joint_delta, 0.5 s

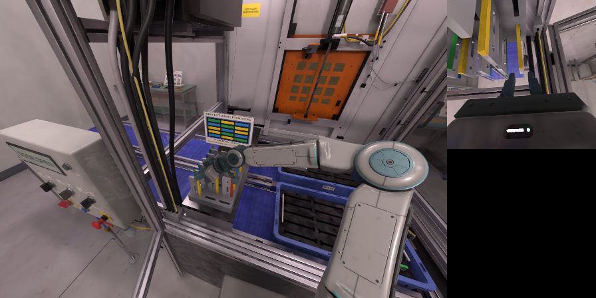R joints 25 46 83 115 -32 21 -22, 426 406 1143, 4 75 -66, -100 5 0, 27. Torso joints 587. Base. Head 16 35. Camera 8 175 1615, 78 22 -58, 28 -96 0

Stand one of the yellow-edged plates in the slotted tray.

R480497479499494477507500 B500500500 E500500
